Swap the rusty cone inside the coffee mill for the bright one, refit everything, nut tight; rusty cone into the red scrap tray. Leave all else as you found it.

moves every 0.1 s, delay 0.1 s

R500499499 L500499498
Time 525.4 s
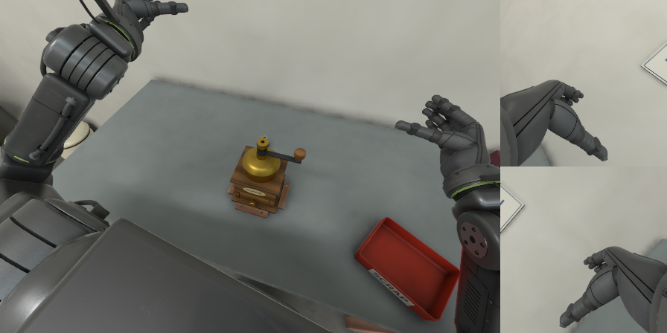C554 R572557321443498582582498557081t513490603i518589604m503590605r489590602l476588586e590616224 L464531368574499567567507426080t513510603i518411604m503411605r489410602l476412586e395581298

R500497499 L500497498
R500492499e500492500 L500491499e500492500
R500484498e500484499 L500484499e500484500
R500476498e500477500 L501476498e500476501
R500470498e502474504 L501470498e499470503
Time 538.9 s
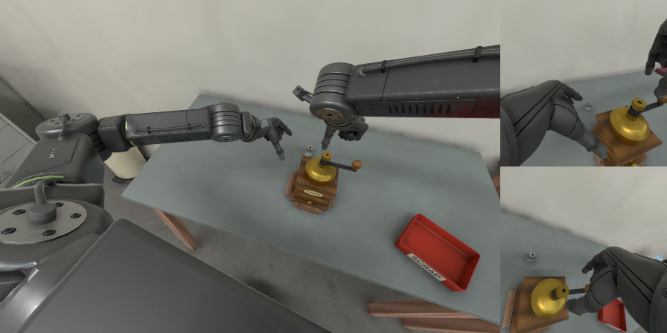C554 R553594340500600500584500554033t513508605i513568606m505537562r492534556l482533550e583520278 L527608349563574478467500405055t513507604i513415605m505463563r491467555l482467550e417577323

R501528498500520500500t500503500e474509515 L534543487t500492502i500509502
R500524498500520500500t500504500 L528538489t500477501i501524499m500500498r500499498l501500498
R500518498500519500500i500495499e483514512 L520530491t500504499i500495499m500500501r501500500l501500500
R500512498500515500500t501515498i502484497m500500498r500500498l500500498e486510509 L511521494m500500501r500500501
R500508498500511500500t500502500i500498500m501500500r500500499l501500500e489506506 L505515497l500500501
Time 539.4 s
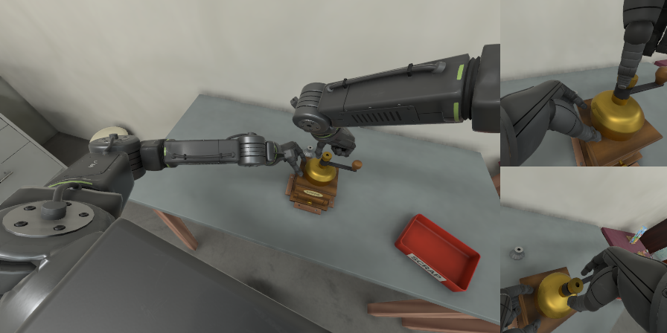C554 R553606340500600500597500526026t513512605i513564606m505537562r492534556l482533550e573524284 L540626344563574478467500405027t513489607i513435608m505463561r492466554l482467549e430590322

Rt499499500i499505501r500500501 L501509499
Ri499510501m500500501r500500501l500500501 L500508498500500500500t497504499
Ri500505500 Lt495503499i498499499
R502500500 Lt492503499
Rt500499500 Lt491503499
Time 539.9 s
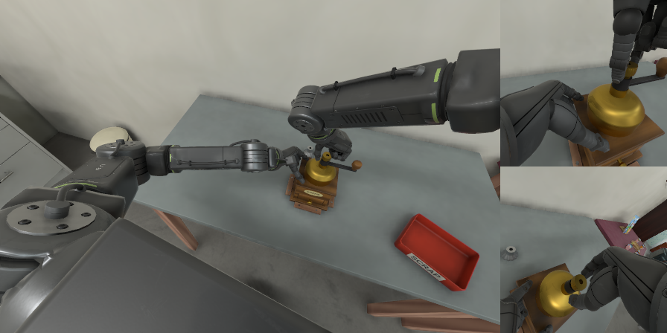C554 R553609340500600500599500516024t512515605i513565606m505537562r492534556l482533550e571526286 L542630344564574478467501405052t518504605i515416606m505463562r491466556l482467550e431593322

Lt490503499i497499499
Lt489503498i496498498
Lt490500499i496499499
Lt494490501i498508501m500500499r500500499l500500499
R501500500 Lt495481502i498516502m500500497r500500497l500500498
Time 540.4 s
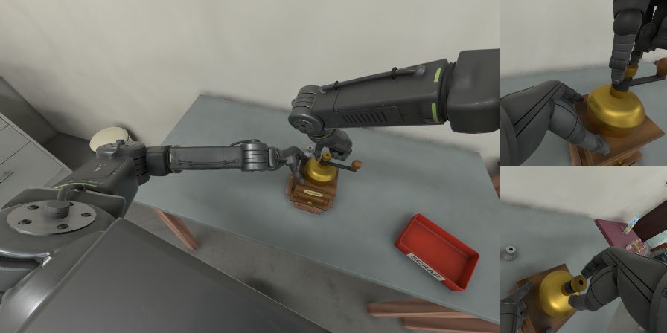C554 R553609340500600500599500516025t512514605i513565605m505537562r492534556l482533550e571526286 L542630344564574479468501405053t518506604i515417606m505463562r491466556l482467550e431593321

R502500500 Lt495482502i498515502l501500498
Lt495487502i498510501m500500497l501500498
Lt494496501i497502500m500500497r500500498l501500498
Lt494500500i497499499r500500498
Lt494501500i497498499m500500497r500500498l500500498
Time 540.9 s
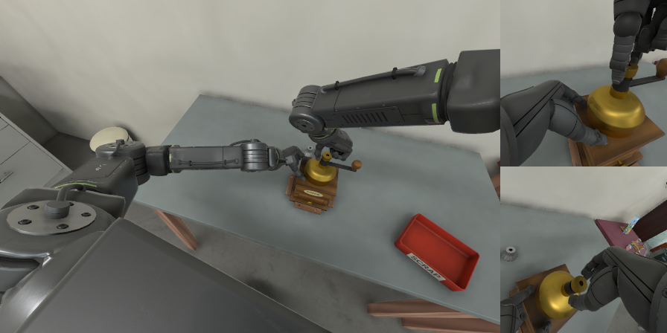C554 R553609340500600500599500516025t512514605i513565605m505537562r492534556l482533550e571526286 L542629344564574479467501405041t519497606i516425608m505463558r492466552l483467547e431593321

Lt494497500i497503500r500500498l500500498
Rt500505500i499495500 Lt494494500i497505500m500500498r500500498
R500499500 Lm500500498r500500498l500499498
R500498500t500505500i500495500 Lr500499498
Rt500505500i500494500 Lt494496500i497503500m500499498
Rt500504500i500494500 Lt494499500i497500499r500499499l500499499
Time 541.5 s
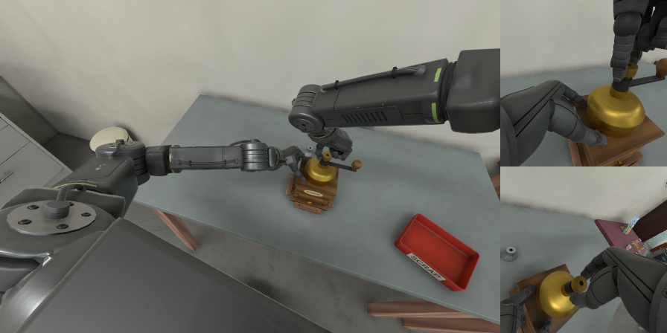C554 R553608340500600500599500516018t512519605i512561605m505537562r492534556l482533550e571526286 L542629344564574479467501406041t519497606i516425608m505463554r492466549l482466544e431593321

Rt500504500i500494500 Lt494501500i497498499m500499500r500499499
Rt500505500i500494500 Lt494502500i497496499m500500502r500499500l500500501
Ri500499500 Lt494504500i497495499m500501503r500500502
R501500499500494500500t500501499i500497499 Lm500501503l501501502
R501500499500482500500t501508498i502489497m500500499r500500499l501500499e513500496 Lt494500500i497501500
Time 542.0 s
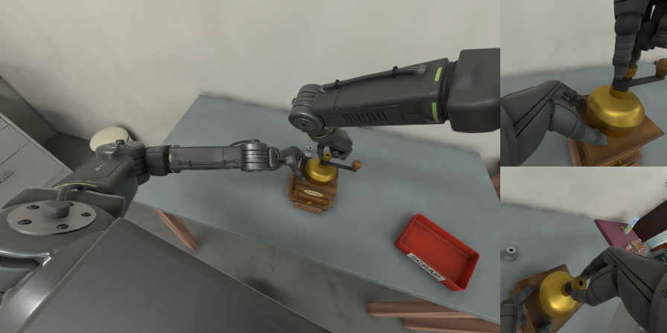C554 R553608340500600500599500517011t513523605i512556606m505537562r492534556l482533550e571526286 L542629344564574479467501405042t519498606i516423607m505463555r492465549l482466544e431593322

R501500500500467500500t501516495i503481494m500500497r500500497l501500498 Lt494493500i497508500m500499500
R501500500500454500500t501521493i504478492 Lt495484500i498517500m500499499r500500499l500499499
R500500499500446500500m500500497l501500498e543501481 Lt495481500i498519500m500500498r500499498
R500500499500442501500t502521493i504479492m500500497r500500498l501500498e558519476 Lt495488500i498514500m500500498
R501500499500442501500r500500498 Lt493499500i497508500m500500498r500499498l500499498
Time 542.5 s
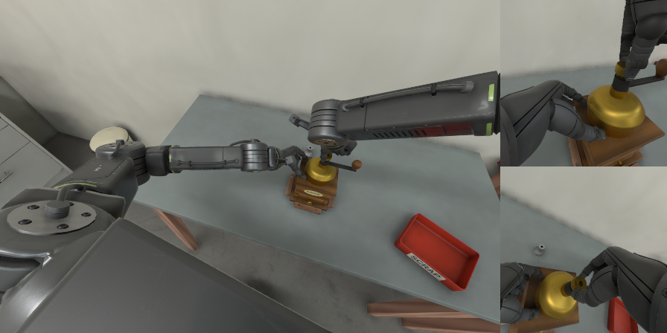C554 R553608340501600499571500571009t512524604i514554606m505537559r492534553l483533548e582524281 L542629344565573479468502405033t520490607i516424607m505463555r492465549l482465544e431593321

R501500499500442501500i501478491m500500497r500500498l500500498 Lt493505499i497501500l500500499
R500500499500442500500t507520493r500500498l500500498
R500500499500441501500t509520493m500500498r500500498 Lt493507499i497499500m500500501r500500501l500501501
R500500499500446501500t511520493i496479491m500500498r500500498l500500498 Lt494510499i497497499m500500502r500501502
R500500499500454501500e512505490 Lt494511499i497496499m500501503r500501503l501501502
